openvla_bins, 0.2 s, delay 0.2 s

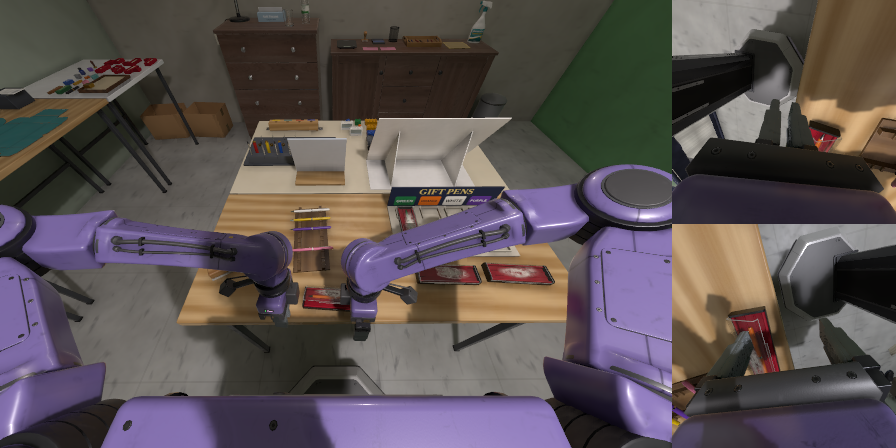R 55 213 535, 0 69 72, -3 72 -69, 94. L -125 220 526, 0 79 61, 3 -61 79, 14. Base. Head 0 52. Camera 612, 0 -62 -78

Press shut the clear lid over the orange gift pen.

126 135 135 126 128 128 255 128 128 128 128 128 128 39 128 128 128 128 128
